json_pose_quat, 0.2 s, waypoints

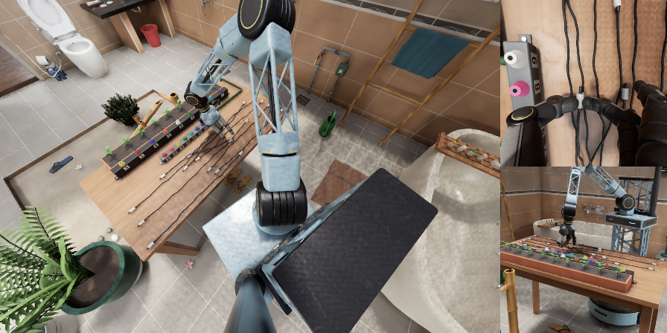R 677 -113 49, -4 -23 -97, -98 -17 9, 4, tips 0 -20 159, 30 95 176, 0 7 163, -30 94 176. Base. Camera -8 163 830, 39 -30 -87, -61 -79 0
{"arm": {"position": [0.677, -0.113, 0.049], "rotation": [0.105, 0.762, -0.637, 0.059], "gripper": 0.004, "thumb": [0.000, -0.020, 0.159], "index": [0.030, 0.095, 0.176], "middle": [0.000, 0.007, 0.163], "ring": [-0.030, 0.094, 0.176]}, "base": [0.000, 0.000, 0.000]}

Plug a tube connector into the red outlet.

{"arm": {"position": [0.685, -0.113, 0.023], "rotation": [0.108, 0.733, -0.669, 0.054], "gripper": 0.000, "thumb": [0.000, 0.006, 0.140], "middle": [0.000, -0.032, 0.126], "ring": [-0.030, 0.095, 0.176]}}
